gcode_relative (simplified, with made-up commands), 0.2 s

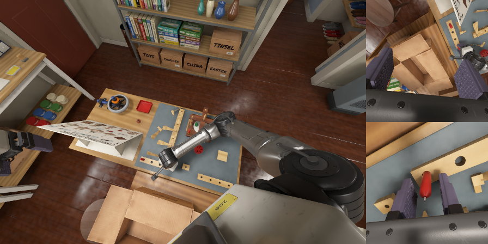R 283 19 59, -7 16 -98, 91 41 0, 36. L 475 287 502, 0 0 -100, 0 -100 0, 94. Base. Head -35 68. Camera 207 -33 833, 31 -22 -93, -57 -82 0

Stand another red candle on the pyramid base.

T1 G91 G1 X0.0 Y0.0 Z0.7 A0.0 B0.0 C0.0 S0.0
